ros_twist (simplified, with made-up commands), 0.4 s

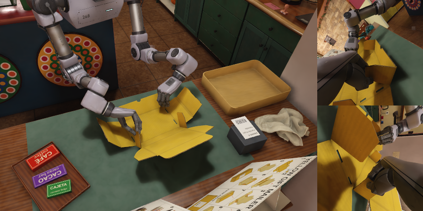R 566 -141 60, 75 -1 -66, 10 99 10, 0, tips 12 42 122, 21 53 125, 5 53 127, -11 55 123, -28 48 109. L 498 74 54, 16 -20 -97, 10 98 -19, 0, tips 10 -41 123, 21 -49 125, 5 -55 126, -11 -47 122, -28 -49 110. Base. Camera 1093 -499 888, -51 47 -72, 63 77 5

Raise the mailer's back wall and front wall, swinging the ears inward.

right_twist: {linear: {x: -0.044, y: -0.010, z: -0.020}, angular: {x: 0.06, y: 0.41, z: -0.09}}
right_gripper: {position: 0.000}
right_thumb: {thumb_x: 0.000, thumb_y: 0.000, thumb_z: 0.000}
right_index: {index_x: 0.000, index_y: 0.000, index_z: 0.000}
right_middle: {middle_x: 0.000, middle_y: 0.000, middle_z: 0.000}
right_ring: {ring_x: 0.000, ring_y: 0.000, ring_z: 0.000}
right_little: {little_x: 0.000, little_y: 0.000, little_z: 0.000}
left_twist: {linear: {x: 0.045, y: 0.013, z: -0.023}, angular: {x: 0.02, y: 0.00, z: -0.07}}
left_gripper: {position: 0.000}
left_thumb: {thumb_x: 0.000, thumb_y: 0.000, thumb_z: 0.000}
left_index: {index_x: 0.000, index_y: 0.000, index_z: 0.000}
left_middle: {middle_x: 0.000, middle_y: 0.000, middle_z: 0.000}
left_ring: {ring_x: 0.000, ring_y: 0.000, ring_z: 0.000}
left_little: {little_x: 0.000, little_y: 0.000, little_z: 0.000}
cmd_vel: {linear: {x: 0.000, y: 0.000}, angular: {z: 0.000}}
